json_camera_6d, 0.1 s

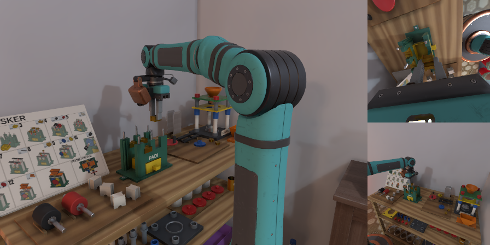R -110 -26 993, -1 97 25, 76 17 -62, 25. Base. Camera 464, 0 -97 -26
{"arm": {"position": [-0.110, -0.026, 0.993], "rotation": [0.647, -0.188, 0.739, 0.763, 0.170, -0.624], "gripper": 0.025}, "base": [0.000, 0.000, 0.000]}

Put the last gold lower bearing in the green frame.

{"arm": {"position": [-0.109, 0.008, 1.004], "rotation": [0.645, -0.194, 0.739, 0.764, 0.167, -0.623], "gripper": 0.000}, "base": [0.000, 0.000, 0.000]}
